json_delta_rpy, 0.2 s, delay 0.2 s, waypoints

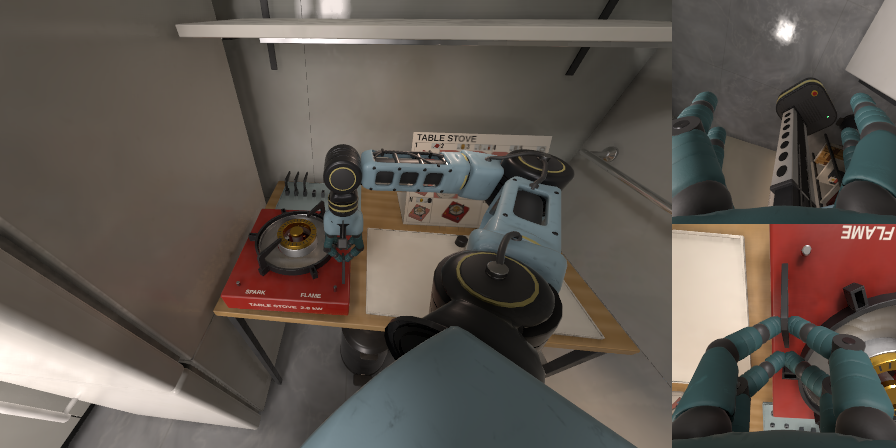R 332 -334 975, -3 -1 -100, 75 66 -3, 0, tips 19 -7 131, 19 9 131, -19 6 130, -19 -5 130. L 156 459 1133, -5 7 -100, 83 -55 -8, 112, tips 19 66 131, 19 -66 131, -19 -66 131, -19 66 131. Base. Head -47 43. Camera 107 -61 1400, 49 -53 -69, -74 -68 0

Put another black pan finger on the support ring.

{"right": {"position": {"x": 0.0, "y": 0.0, "z": -2.0}, "rotation": {"roll": 0.4, "pitch": 0.1, "yaw": 0.0}, "thumb": {"thumb_x": 0.0, "thumb_y": 13.0, "thumb_z": -6.1}, "index": {"index_x": 0.0, "index_y": -21.2, "index_z": -11.6}, "middle": {"middle_x": 0.0, "middle_y": -16.9, "middle_z": -9.6}, "ring": {"ring_x": 0.0, "ring_y": 17.4, "ring_z": -10.5}}, "left": {"position": {"x": 0.1, "y": 0.1, "z": -0.1}}, "base": {"forward": 0.0, "left": -0.2, "turn_left": 0.0}}
